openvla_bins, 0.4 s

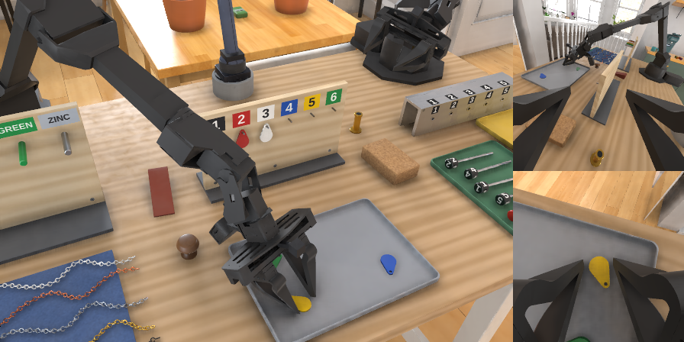R 62 179 631, 44 87 20, -67 47 -57, 35. L 233 -209 829, -71 63 -32, -70 -57 43, 66. Camera 558, 1 -77 -64

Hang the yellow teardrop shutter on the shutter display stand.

129 127 129 127 128 127 97 128 128 128 128 128 128 255
